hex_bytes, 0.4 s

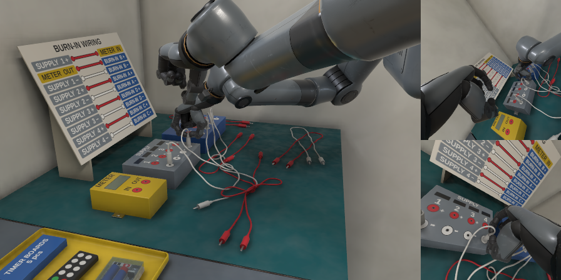R -60 351 958, -4 100 2, -80 -4 59, 0, tips 16 37 104, 25 56 106, 6 45 63, -14 43 56. L -55 161 686, -20 89 40, 42 45 -79, 7, tips 17 -30 108, 25 -63 109, 6 -44 75, -13 -40 66. Base. Camera 424, 0 35 94, 100 0 0

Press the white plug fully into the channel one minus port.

7F37F67CE800800800FFF7DA78C83F80086784C8008008008008008007D97DA8217F68087FCEC0800800800800800800800800800800800800800800800
